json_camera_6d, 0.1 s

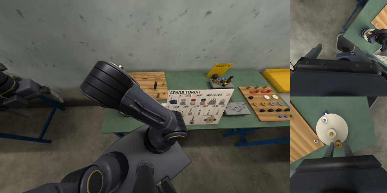R -191 66 718, 0 52 86, -38 79 -48, 31. L -408 42 390, 0 52 86, 85 -45 27, 110. Base. Head -32 59. Camera 765, 0 -52 -86
{"right": {"position": [-0.191, 0.066, 0.718], "rotation": [0.925, 0.324, -0.197, -0.380, 0.791, -0.480], "gripper": 0.031}, "left": {"position": [-0.408, 0.042, 0.390], "rotation": [-0.524, -0.729, 0.440, 0.852, -0.449, 0.270], "gripper": 0.110}, "base": [0.000, 0.000, 0.000], "head": [-0.551, 1.028]}

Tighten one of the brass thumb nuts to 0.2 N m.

{"right": {"position": [-0.192, 0.065, 0.718], "rotation": [0.996, -0.079, 0.044, 0.090, 0.852, -0.516], "gripper": 0.031}, "left": {"position": [-0.408, 0.042, 0.390], "rotation": [-0.524, -0.730, 0.439, 0.852, -0.448, 0.271], "gripper": 0.110}, "base": [0.000, 0.000, 0.000], "head": [-0.550, 1.028]}
